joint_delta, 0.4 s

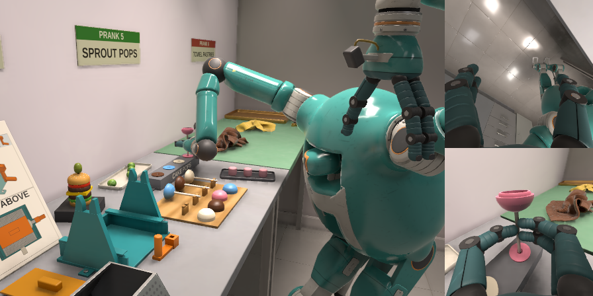R joints 134 67 -147 122 -114 115 80, 398 -505 944, -1 -99 -12, -100 1 -1, 0, tips 0 -10 130, 12 6 130, -12 6 130. L joints 47 135 -1 100 -43 103 -70, 345 398 1166, 0 0 -100, 0 -100 0, 126, tips 0 75 145, 12 -74 147, -12 -74 147. Torso joints 402. Base. Camera 758 812 1283, -35 -90 -26, -94 35 3

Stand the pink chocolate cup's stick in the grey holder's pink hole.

R487494503494499496508500t500505497i500496497m500497498 B500500500
